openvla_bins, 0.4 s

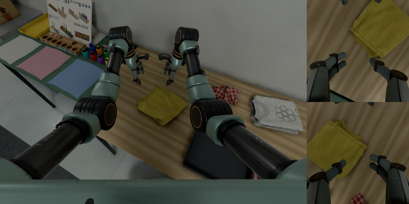R 75 -127 752, -22 52 83, 3 -84 54, 55, tips 0 -37 146, 12 36 147, -12 36 147. L -71 -130 753, 23 52 82, -2 84 -53, 55, tips 0 37 145, 12 -35 147, -12 -36 147. Base. Head 0 57. Camera 1499, 0 -54 -84

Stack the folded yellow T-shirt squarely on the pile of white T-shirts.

128 128 128 128 128 128 113 128 128 128 128 128 128 128 128 128 128 128 128 128 128 128 112 128 128 128 128 128 128 128 128 128 136 224 78 128 128
